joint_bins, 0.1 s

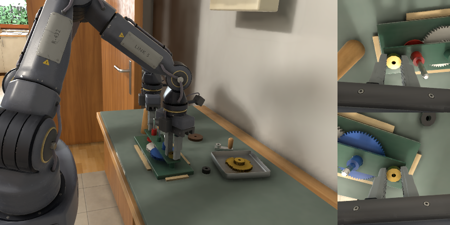R joints -63 56 -66 105 38 55 146, 437 -96 955, 0 0 -100, 32 -95 0, 22. L joints 3 37 25 102 -41 58 -151, 453 121 955, 0 0 -100, -26 -97 0, 22. Torso joints 544. Base. Camera 106 -772 1330, 40 86 -32, 91 -40 5

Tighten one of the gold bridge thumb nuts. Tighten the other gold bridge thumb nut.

128 129 127 127 130 129 135 39 129 128 129 128 127 128 120 39 128 128 128 128
